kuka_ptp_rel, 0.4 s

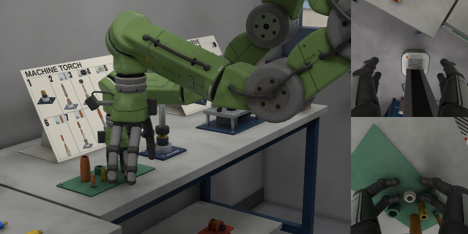R joints 13 17 14 56 147 105 19, 537 -302 803, 0 1 -100, -41 91 1, 36, tips 18 -26 130, 18 26 130, -18 26 131, -18 -26 130. L joints -18 -46 84 73 124 143 -128, 375 101 987, 0 0 -100, 0 -100 0, 126, tips 18 74 147, 18 -74 147, -18 -74 147, -18 74 147. Torso joints 810. Base. Camera 64 1147 1363, 20 -95 -25, -98 -21 -1

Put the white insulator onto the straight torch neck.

R: PTP_REL {A1 0.01, A2 0.10, A3 -0.12, A4 -0.12, A5 0.09, A6 -0.20, A7 0.09}
R: GRIP(23.4)
R: SET_thumb({thumb_x 0.0, thumb_y 4.4, thumb_z 0.0})
R: SET_index({index_x 0.0, index_y -6.7, index_z -0.1})
R: SET_middle({middle_x 0.0, middle_y -6.7, middle_z -0.1})
R: SET_ring({ring_x 0.0, ring_y 6.7, ring_z -0.1})
